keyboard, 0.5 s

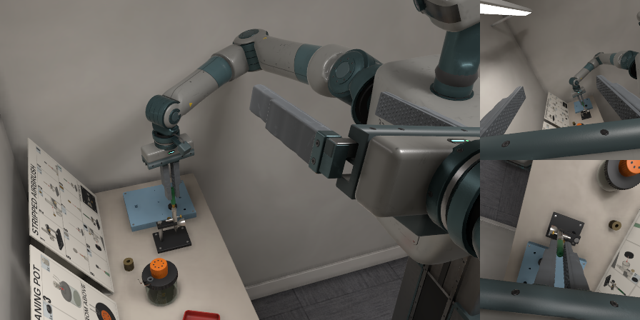R -187 901 1091, 0 100 0, -86 0 -50, 12. L 82 236 413, -39 16 91, 91 24 34, 128. Base. Camera 1078, 0 59 81, 100 0 0

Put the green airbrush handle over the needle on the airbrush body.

R> f10 s1 x4
